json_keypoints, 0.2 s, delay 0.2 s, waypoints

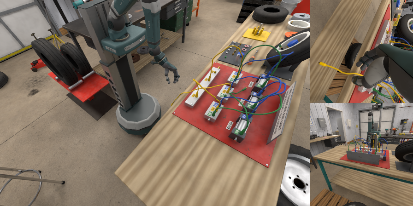R 491 17 904, 48 -52 -71, 53 81 -25, 27, tips 15 26 124, 24 68 125, 6 68 125. Base. Camera 899 -576 1570, -45 44 -78, 77 63 -8
{"arm": {"points": [434.1, 79.5, 989.0, 478.9, -2.4, 910.0, 503.7, 35.9, 898.5], "thumb": [14.8, 25.6, 124.2], "index": [23.6, 67.7, 125.2], "middle": [6.1, 67.6, 125.1]}, "base": [0.0, 0.0, 0.000]}

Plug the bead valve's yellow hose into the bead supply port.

{"arm": {"points": [428.5, 63.6, 877.4, 478.2, -16.7, 799.7, 501.7, 22.1, 788.7], "thumb": [15.0, 25.6, 124.1], "index": [23.6, 67.8, 125.2], "middle": [6.1, 67.6, 125.0]}, "base": [0.1, 0.0, 0.000]}
